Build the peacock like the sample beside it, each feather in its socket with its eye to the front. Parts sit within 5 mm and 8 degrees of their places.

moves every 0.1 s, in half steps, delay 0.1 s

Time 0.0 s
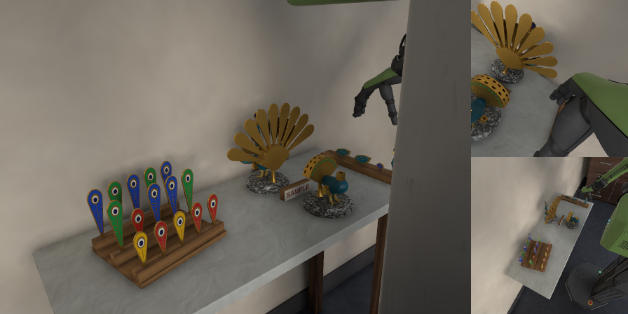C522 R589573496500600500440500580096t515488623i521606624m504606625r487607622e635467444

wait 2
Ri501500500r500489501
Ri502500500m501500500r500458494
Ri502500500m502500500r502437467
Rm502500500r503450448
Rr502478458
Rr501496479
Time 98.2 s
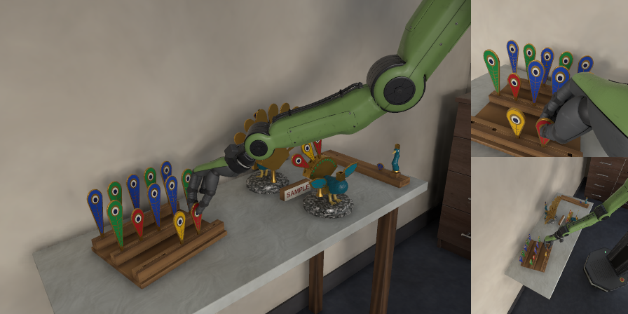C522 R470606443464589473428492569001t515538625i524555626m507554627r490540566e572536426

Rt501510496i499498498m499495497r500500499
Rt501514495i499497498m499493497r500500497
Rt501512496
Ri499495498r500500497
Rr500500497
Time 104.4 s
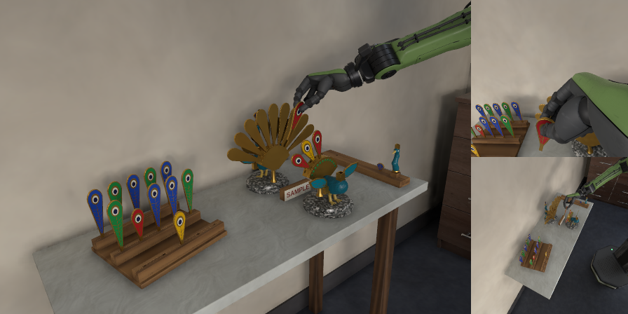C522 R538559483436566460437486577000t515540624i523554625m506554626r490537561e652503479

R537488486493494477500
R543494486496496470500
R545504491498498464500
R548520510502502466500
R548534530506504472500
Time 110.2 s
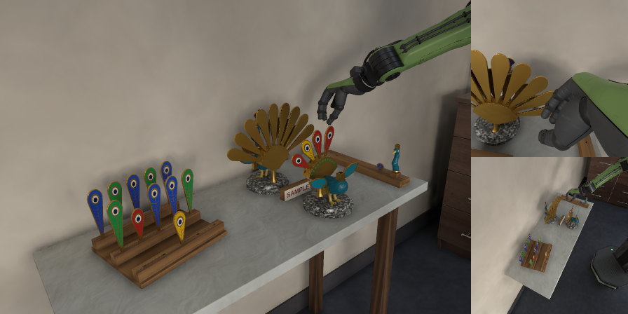C522 R560577512467594507465481592017t515531624i524563626m507563626r490540566e652506477

hold
hold
hold
hold
B501500503
B503500512
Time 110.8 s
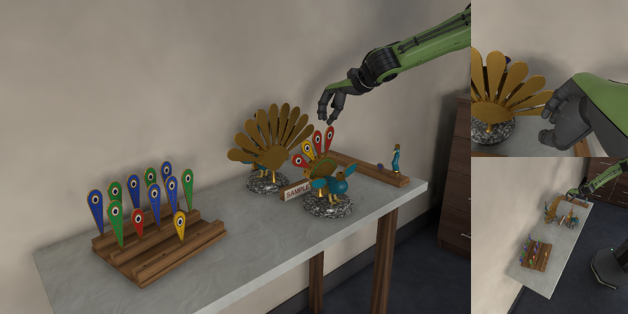C522 R560577513468594508465481592017t515531624i524563626m507563626r490540566e652507477

B507500526
R496500498 B511500540
B515501553
R493502497 B517501563
B520501571
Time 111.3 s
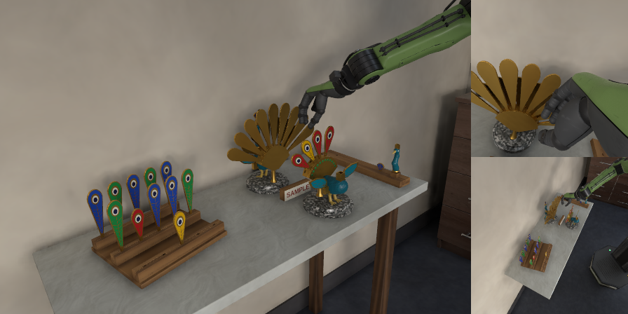C522 R537577501467594503454481587017t515531624i524563626m507563626r490540566e628507477

R499500497 B521501575
B522502579
R499500497 B522502579
B522502577
B520501571
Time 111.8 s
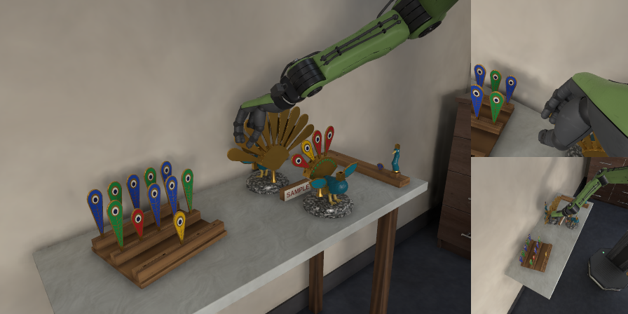C522 R492577466467594494432481571017t515531624i524563626m507563626r490540566e587508467

B518501564
B515501555
R504498502 B512501544
B509501530
R503498503 B505500516
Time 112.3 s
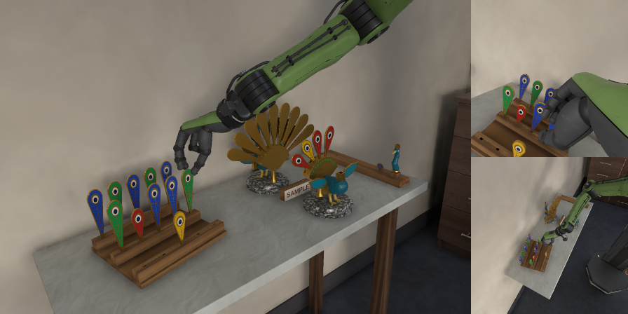C522 R465577431469594488419481555017t515531624i524563626m507563626r490540566e561508455

R504498506
hold
hold
hold
hold
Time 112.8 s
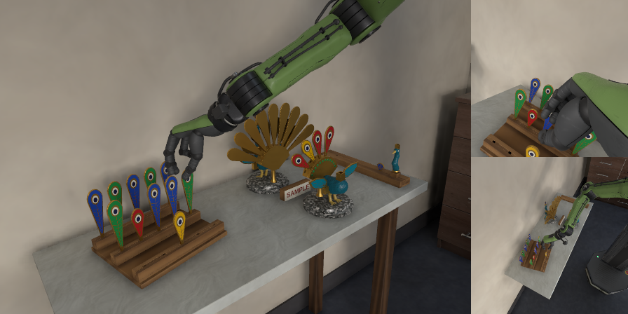C522 R465577430469594487418481554017t515531624i524563626m507563626r490540566e560507455

hold
hold
hold
R495510507500506500500
R488526512499512497500
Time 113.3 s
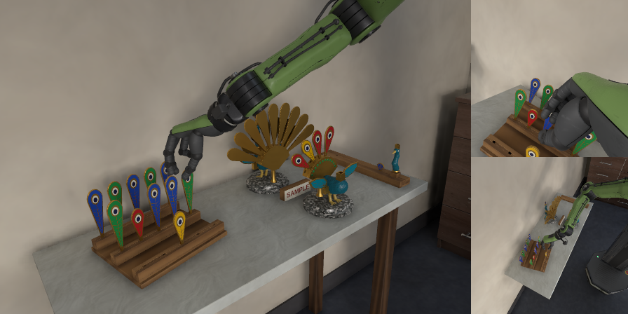C522 R465577430469594487418481554017t515531624i524563626m507563626r490540566e560508454

R485552515496520494500
R484570513495524491500
R487582505494520489500
R489582500493512491500
R494568499494506493500
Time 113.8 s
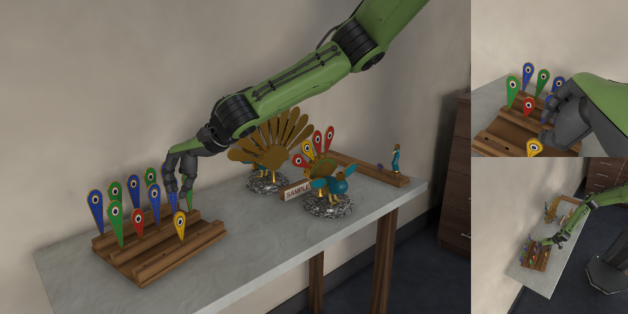C522 R461594433474596488427488568017t515531624i524563626m507563626r490540566e558524438

R497552501498500495500
R498538504499498497500
R498530504498498499500
R499516502498500499500
hold
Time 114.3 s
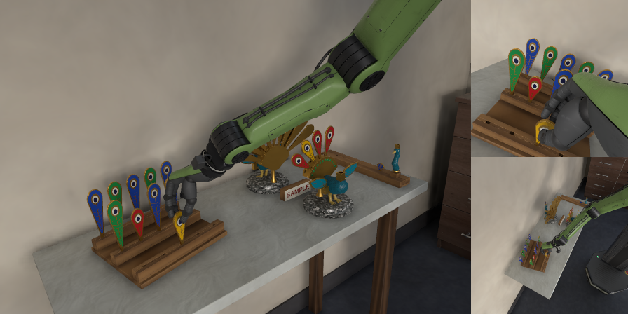C522 R461606433477596485427493568017t515531624i524563626m507563626r490540566e555528431

hold
hold
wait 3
R502498501
hold
hold
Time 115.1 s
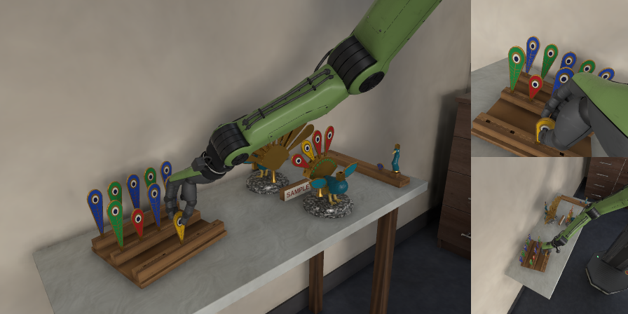C522 R461605433477596486427493568017t515531624i524563626m507563626r490540566e556527432

hold
Rt500504500i500495500m500495500
Rt500505500i500494500m500494500
Rt500505500i500494500m500494500
Rt500505500i500494500m500494500
Rt500505500i500494500m500494500
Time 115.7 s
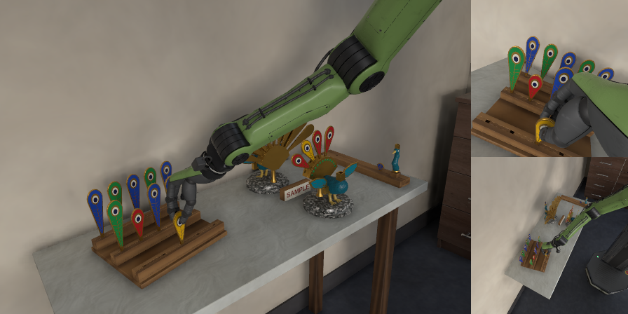C522 R461605433477596486427493568006t515536624i524557626m507557626r490540566e556527432

Rt500505500i500494500m500494500
Rt500503499i500498499m499498499
Rt501508497i499497498m499497497r500500498
Rt501511495i498496497m499496496r500500497
Rm500496497
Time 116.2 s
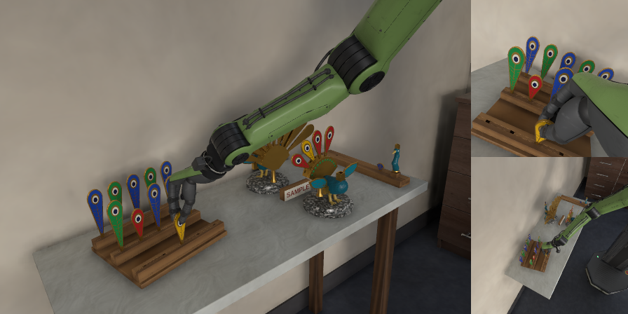C522 R461606433477596486427493568000t515538625i524553626m506554625r490540565e556527432

Rt501510497i499494498m500495498r500500497
Rr500500497
hold
Rr500498499
Rr500498499
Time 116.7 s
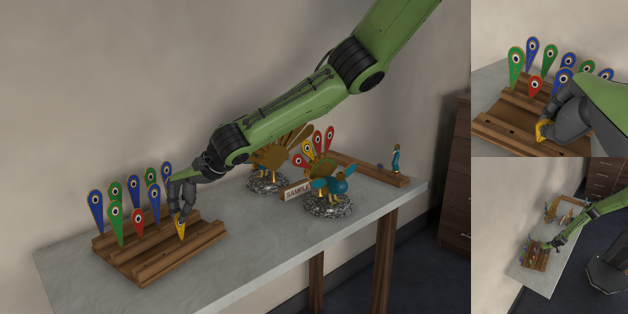C522 R461606433477596486427493568000t515539624i524553625m507554625r490539561e556527432

hold
Rr500498500
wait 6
R501488498502500501500
R501474498
R503464497501502503500
R503462497500502504500
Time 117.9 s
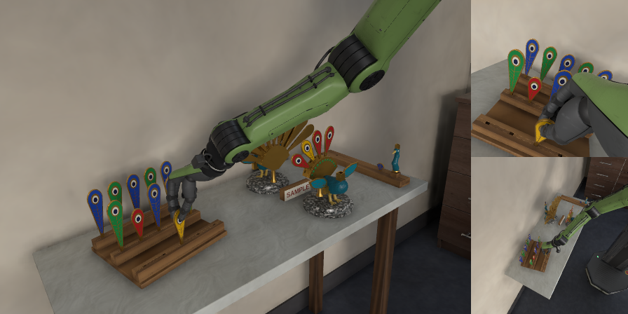C522 R461602433476596487428492568000t515538624i524553625m507554625r490537561e557526435

R496452498498498510500
R489442500492490518500
R484436497482480527500
R483436493475474528500
R489440484472470525500
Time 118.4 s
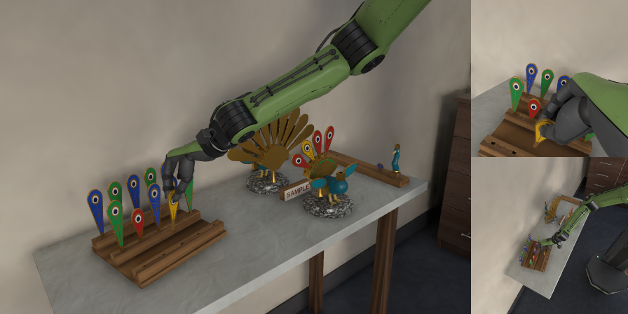C522 R458588432464590476424486563000t515538624i524553625m507554625r490537561e560516447

R494448478472472518500
R501462477478478510500
R504474480485484504500
R505486489492490503500
hold
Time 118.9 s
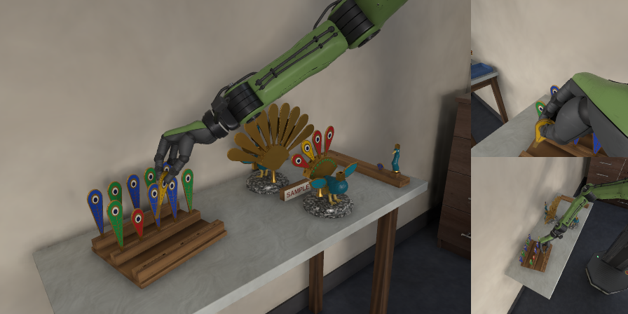C522 R458577426461579452414488549000t515538624i524553625m507554625r490537561e560507454

hold
hold
B497500496
B490500486
B479501471
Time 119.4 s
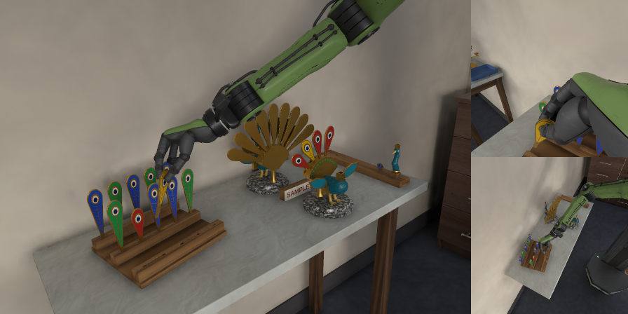C522 R458577427461578451414488549000t515538624i524553625m507554625r490537561e562507456

R507498505 B467501455
R509496508 B457502442
B450503433
R506496502 B446504426
R503498499500502500500 B444504424
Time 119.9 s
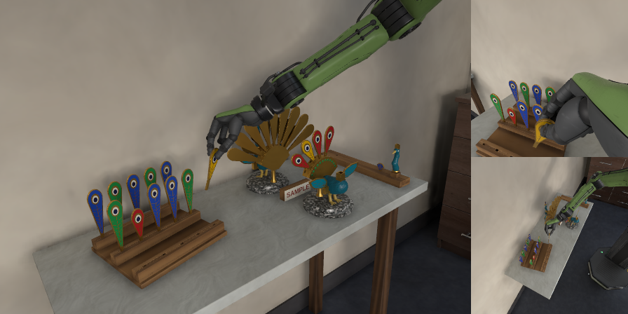C522 R493577466453578459424488564000t515538624i524553625m507554625r490537561e604507475

R501498498 B444504426
B447504430
B453503438
B462502449
R493500495 B471502463
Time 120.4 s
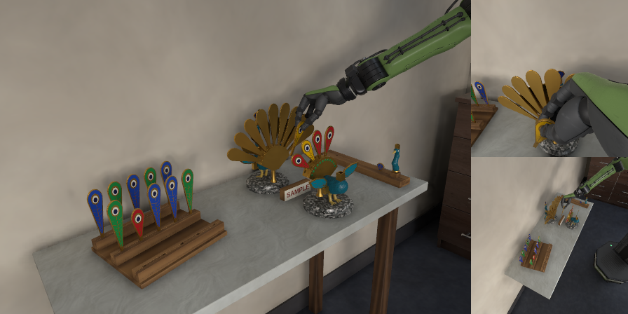C522 R550577505444578473444488582000t515538624i524553625m507554625r490537561e656507485

B482501477
R491502496
R491502496
hold
hold
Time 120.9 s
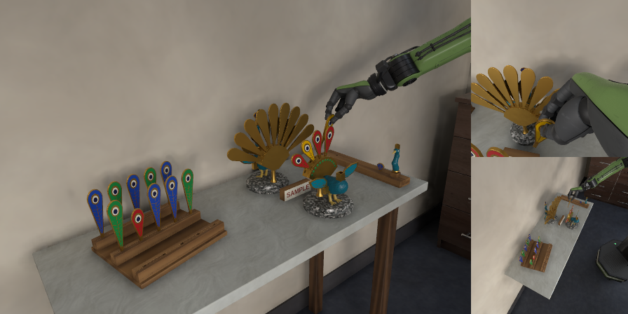C522 R562577511443578476448488585000t515538624i524553625m507554625r490537561e665507486

R503498499500498500500
hold
hold
hold
hold
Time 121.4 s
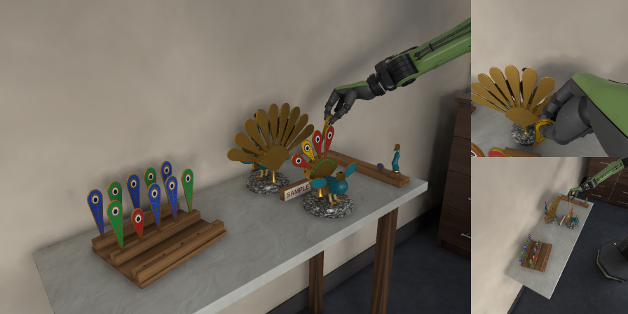C522 R562577511443578476448488584000t515538624i524553625m507554625r490537561e665507486

R500500500500500500500
hold
R504498495497500501500
R509498489493498501500
R517494481486496503500
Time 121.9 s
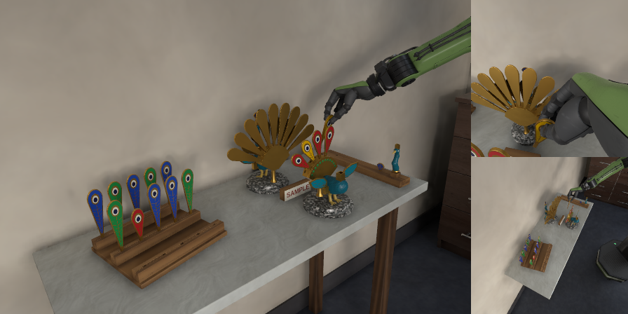C522 R563576510443578474447490584000t515538624i524553625m507554625r490537561e666506486

R526492476480494502500
R528496471478494501500
R523504467480494502500
R514512473486498503500
R504514482495500502500
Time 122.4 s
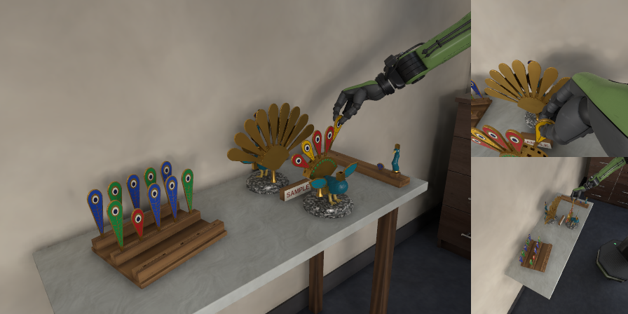C522 R568576503443571459444502583000t515538624i524553625m507554625r490537561e669502488

R498512490
R499506497502500501500
hold
hold
R497504497
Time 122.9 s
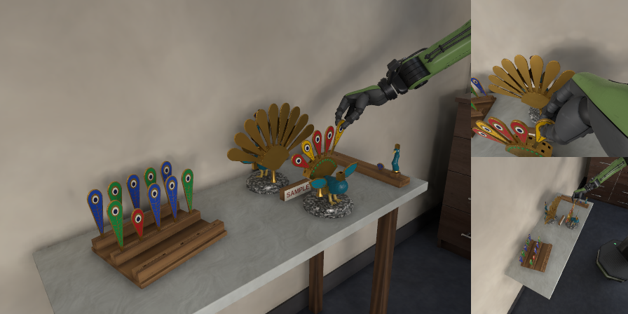C522 R568578501442571459444502583000t515538624i524553625m507554625r490537561e669504487

R496508494502502501500
R494510493
R496510494502502501500
hold
hold
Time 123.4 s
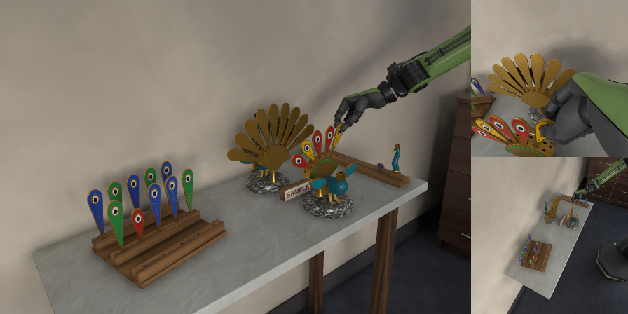C522 R568580500441571461445501584000t515538624i524553625m507554625r490537561e670508484

hold
R497506497499500502500
R496512494499502502500
R495516491499502502500
R495514491501502503500
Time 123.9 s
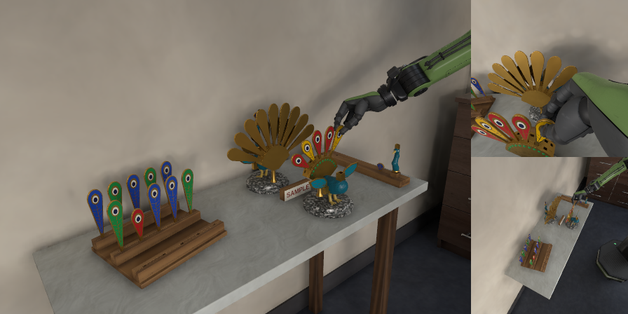C522 R567582499440570461446500584000t515538624i524553625m507554625r490537561e669511482

hold
hold
R500500500
hold
Rt501508498i499496499m500496499r500499501
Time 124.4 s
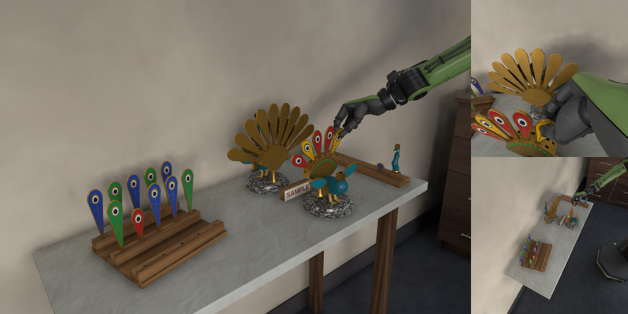C522 R566583499439570462446500584000t515538624i524553626m507554626r490537561e669513481

Rt500503499i500499499m500499499r500499500
Rt500499500i500501500m500501500r500501500
Rt500498500i500502500m500502500r500501499
Rt500497500i500503500m500503500
Rt500496500i500504500m500504500
R500496500500500500500t500494500i500508500m500507500r500501503
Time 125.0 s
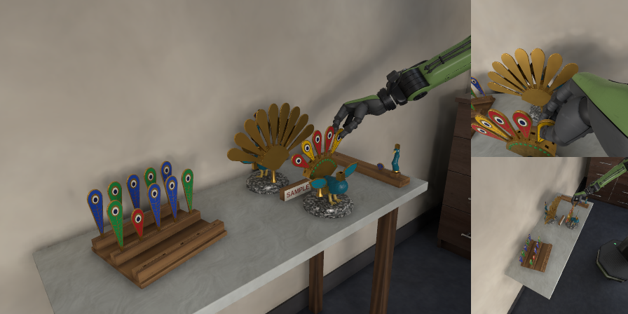C522 R566584499439570462446500584007t515535625i524556625m507557626r490537560e669513481

R506486502499498497500t500496500r500502504
R512474507498498495500i499504500m499504500r500502504
R519462512498498490500r500502503
R521456518500498485500
R521468527515504476500
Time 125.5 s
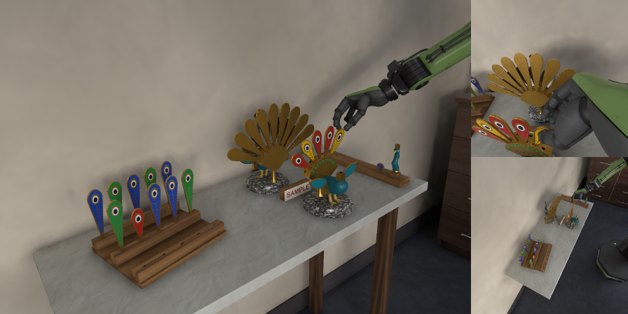C522 R570577501445573460445504584017t515531625i523562625m506563626r490540565e669500489

R522484536532510471500
R525496542544514469500
R531502544549516469500
R539506541547518466500
R548508536543520462500
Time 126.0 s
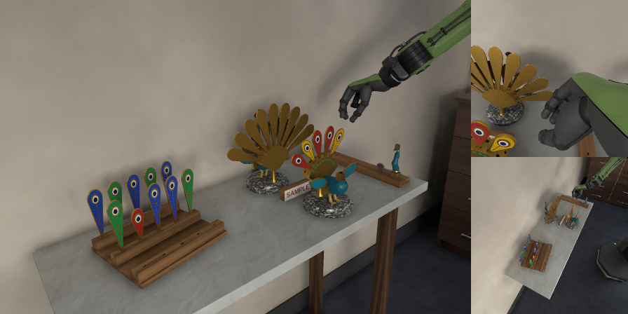C522 R578576513465594497455486588017t515531625i523562625m506563626r490540566e668494492

R553504529540520458500
R556500522534518456500
R555494515527516457500
R551488509520514463500
R540486504515512471500
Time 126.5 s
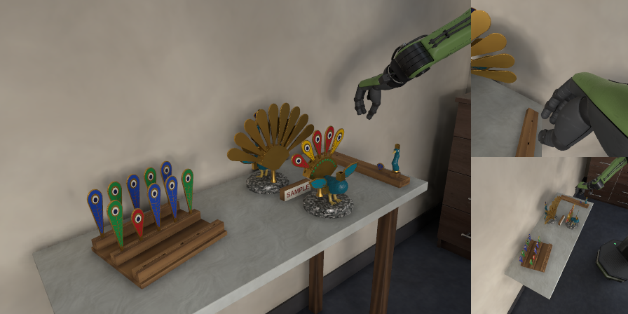C522 R593576520502596528461475589017t515531625i523562625m506563626r490540566e668501489

R527488503511508481500
R514492502
hold
hold
hold
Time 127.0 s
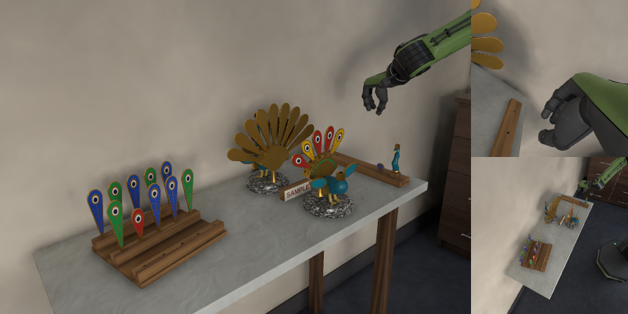C522 R597574520511594532462474589017t515531625i523562625m506563626r490540566e668501489

hold
B501500501
B505500504
B513500511
B524500517
B535500521
R488502497 B544500525
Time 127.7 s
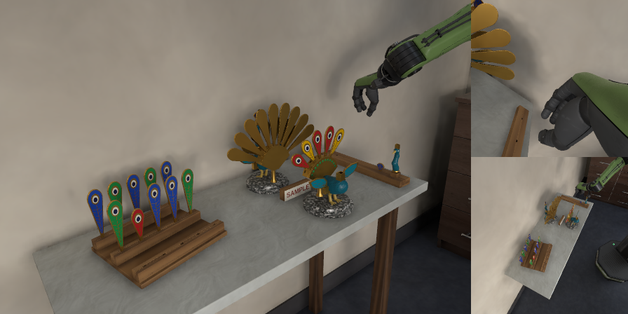C522 R583574516509594532457474587017t515531625i523562625m506563626r490540566e652501488

B551501533
B557501541
B563501546
B568502550
B570502555
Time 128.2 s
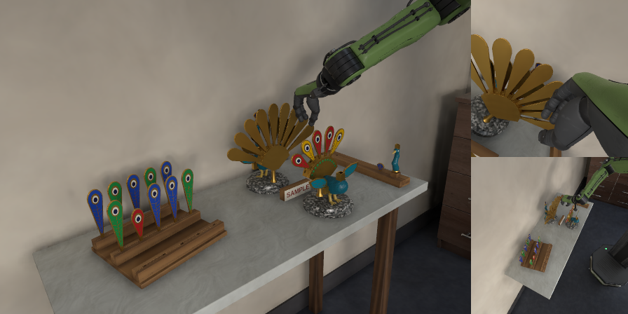C522 R533574497504594533445474579017t515531625i523562625m506563626r490540566e603502479

R495500496 B571502556
B570502556
B568502556
B564502554
B559502550
